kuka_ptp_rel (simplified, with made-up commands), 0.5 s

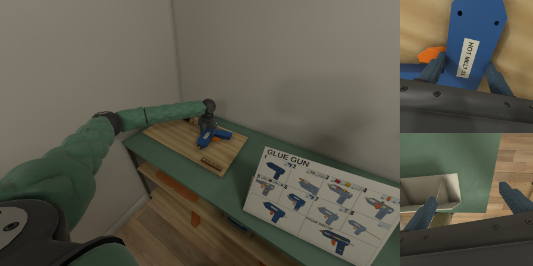R joints 101 81 -89 110 -84 100 -150, 644 -560 1168, 0 0 -100, 0 -100 0, 110. L joints 67 41 -78 89 73 -86 -141, 845 233 844, 0 0 -100, 14 99 0, 69. Torso joints 712. Base. Head 20 40. Camera 142 26 1480, 71 26 -65, 34 -94 0

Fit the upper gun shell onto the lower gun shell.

L: PTP_REL {A1 0.02, A2 -0.08, A3 -0.02, A4 -0.17, A5 -0.06, A6 -0.01, A7 -0.08}
L: GRIP(84.5)
